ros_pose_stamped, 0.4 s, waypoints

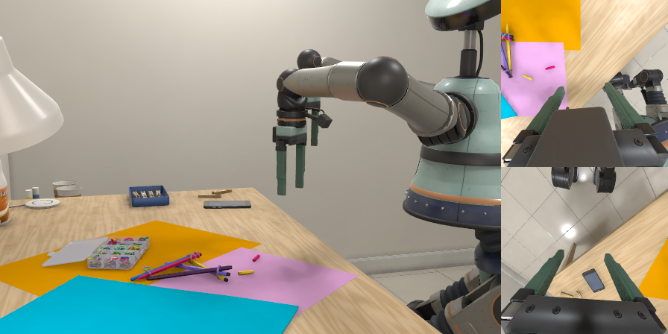R 453 30 195, 0 0 -100, 0 100 0, 80. L 340 366 145, 0 0 -100, 0 -100 0, 80. Camera -229 1531 417, 49 -85 -17, -87 -50 0
right_pose: {position: {x: 0.4533, y: 0.0297, z: 0.1950}, orientation: {x: 0.000, y: -1.000, z: 0.000, w: 0.000}}
right_gripper: {position: 0.0800}
left_pose: {position: {x: 0.3396, y: 0.3659, z: 0.1450}, orientation: {x: 1.000, y: 0.000, z: 0.000, w: 0.000}}
left_gripper: {position: 0.0800}

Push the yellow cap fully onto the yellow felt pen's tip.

right_pose: {position: {x: 0.4533, y: 0.0295, z: 0.1240}, orientation: {x: 0.000, y: -1.000, z: 0.000, w: 0.000}}
left_pose: {position: {x: 0.3396, y: 0.3659, z: 0.0738}, orientation: {x: 1.000, y: 0.000, z: 0.000, w: 0.000}}
